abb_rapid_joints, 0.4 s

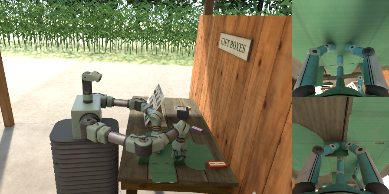R joints 90 41 -83 74 129 -114 -74, 590 -287 51, 1 9 -100, -82 57 4, 8, tips 0 -12 146, 10 6 147, -10 6 147. L joints 85 -2 -84 80 -126 96 76, 493 -155 21, 6 -25 -97, 91 40 -5, 29, tips 0 23 147, 18 -11 146, -19 -12 146. Torso joints 252. Base. Camera 168 -1367 904, 17 92 -36, 99 -16 5
T_ROB_R: MoveAbsJ [89.7,40.7,-83.4,74.0,129.1,-113.6,-74.3], vmax, fine, tool0;
T_ROB_R: g_MoveTo 7.9;
T_ROB_R: Set_thumb [0.0,-12.1,146.4];
T_ROB_R: Set_index [10.2,5.7,146.9];
T_ROB_R: Set_middle [-10.5,6.0,146.8];
T_ROB_L: MoveAbsJ [85.3,-1.9,-84.4,79.7,-126.0,95.6,76.5], vmax, fine, tool0;
T_ROB_L: g_MoveTo 28.7;
T_ROB_L: Set_thumb [0.0,23.1,146.5];
T_ROB_L: Set_index [18.1,-11.3,145.7];
T_ROB_L: Set_middle [-19.3,-11.6,146.4];
Set_torso [252.3];
Set_base [0.0,0.0,0.0];

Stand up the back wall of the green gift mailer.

T_ROB_R: MoveAbsJ [89.7,40.1,-83.4,73.6,129.0,-113.4,-73.8], vmax, fine, tool0;
T_ROB_R: g_MoveTo 2.1;
T_ROB_R: Set_thumb [0.0,-4.9,146.8];
T_ROB_R: Set_index [8.6,5.3,147.1];
T_ROB_R: Set_middle [-9.6,5.5,146.6];
T_ROB_L: MoveAbsJ [83.6,-1.8,-85.3,79.4,-126.9,94.4,76.7], vmax, fine, tool0;
T_ROB_L: g_MoveTo 48.5;
T_ROB_L: Set_thumb [0.0,23.4,146.6];
T_ROB_L: Set_index [45.8,-21.3,151.9];
T_ROB_L: Set_middle [-19.6,-11.9,146.5];
Set_base [0.1,0.0,0.0];
